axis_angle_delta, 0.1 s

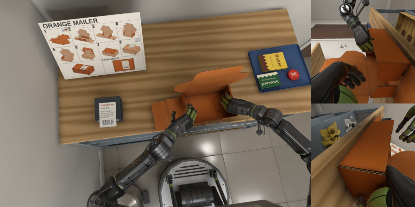R 531 -142 29, 73 0 -68, 0 100 0, 4, tips 18 41 123, 20 59 124, 5 60 124, -12 60 121, -27 62 109. L 481 109 115, 80 -10 -60, -4 98 -21, 54, tips 15 -13 124, 21 -82 125, 4 -82 125, -13 -82 121, -28 -84 109. Base. Camera 309 257 1026, 24 -4 -97, -13 -99 1

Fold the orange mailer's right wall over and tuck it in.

right position: 0.0 0.0 0.0; rotation: 0.98 0.17 -0.13 0.2; gripper: 0.0; thumb: 0.3 3.3 -2.0; index: 0.0 -1.8 -0.8; middle: 0.0 -0.9 -0.5; ring: 0.1 -0.2 -0.1; little: 0.0 0.0 0.0
left position: -0.6 2.0 -0.1; rotation: -0.85 0.52 0.06 8.8; gripper: 5.4; index: 0.0 0.0 0.0; ring: 0.0 0.1 0.0; little: 0.0 0.0 0.0
base: 0.0 0.0 0.0
